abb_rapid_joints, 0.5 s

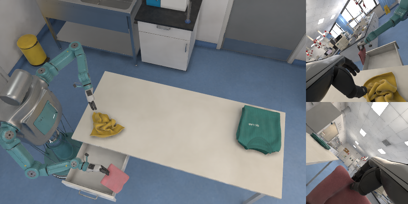R joints 33 24 -35 85 -27 -33 62, 666 -209 944, 68 1 -73, 73 1 68, 3, tips 14 32 124, 21 49 125, 4 52 127. L joints 100 73 -93 132 83 -44 12, 415 186 1082, 11 -13 -99, -64 75 -17, 45, tips 15 -17 124, 21 -77 125, 4 -77 125. Torso joints 349. Base. Camera 1165 -572 2678, -18 49 -85, 95 30 -3
T_ROB_R: MoveAbsJ [33.0,24.0,-34.7,85.3,-26.5,-32.5,61.9], vmax, fine, tool0;
T_ROB_R: g_MoveTo 3.2;
T_ROB_R: Set_thumb [14.1,32.2,124.3];
T_ROB_R: Set_index [21.4,48.6,125.1];
T_ROB_R: Set_middle [4.0,52.3,127.4];
T_ROB_L: MoveAbsJ [99.5,73.5,-92.6,131.6,82.9,-44.0,12.2], vmax, fine, tool0;
T_ROB_L: g_MoveTo 45.0;
T_ROB_L: Set_thumb [14.8,-16.9,124.2];
T_ROB_L: Set_index [21.2,-77.0,125.2];
T_ROB_L: Set_middle [4.2,-76.7,125.3];
Set_torso [348.5];
Set_base [0.0,0.0,0.0];

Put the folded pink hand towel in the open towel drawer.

T_ROB_R: MoveAbsJ [25.7,27.7,-35.2,94.5,-26.4,-37.1,62.4], vmax, fine, tool0;
T_ROB_R: g_MoveTo 0.0;
T_ROB_R: Set_thumb [19.6,68.0,108.0];
T_ROB_R: Set_index [17.9,25.1,111.9];
T_ROB_R: Set_middle [5.2,35.9,118.0];
T_ROB_L: MoveAbsJ [99.5,73.4,-92.6,131.6,82.9,-44.0,12.3], vmax, fine, tool0;
T_ROB_L: g_MoveTo 45.1;
T_ROB_L: Set_thumb [14.9,-16.9,124.2];
T_ROB_L: Set_index [21.2,-76.7,125.1];
Set_base [0.0,0.2,0.0];
